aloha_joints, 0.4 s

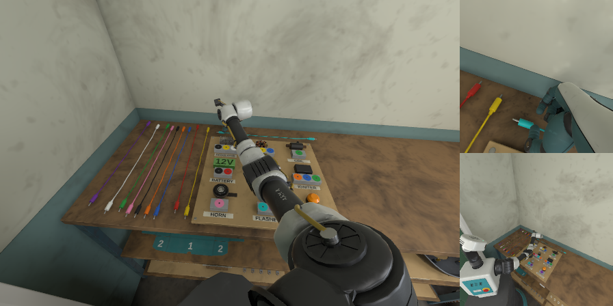R joints 51 31 51 19 -59 37, 652 -545 21, 28 25 -93, 66 -75 0, 10, tips 17 28 105, 18 63 106, 6 43 74, -10 40 66, -22 39 59. Torso joints 309. Base. Head -41 40. Camera 86 -61 551, 53 -50 -69, -66 -75 4
[0.886, 0.540, 0.887, 0.323, -1.032, 0.647, 0.10, 0.017, 0.028, 0.105, 0.018, 0.063, 0.106, 0.006, 0.043, 0.074, -0.010, 0.040, 0.066, -0.022, 0.039, 0.059, 0.309, 0.000, 0.000, 0.000, -0.721, 0.707]

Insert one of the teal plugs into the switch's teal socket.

[0.960, 0.516, 0.728, 0.362, -0.948, 0.521, 0.13, 0.018, 0.027, 0.106, 0.017, 0.067, 0.107, 0.006, 0.044, 0.074, -0.010, 0.040, 0.066, -0.021, 0.039, 0.059, 0.309, 0.000, 0.000, 0.000, -0.720, 0.707]
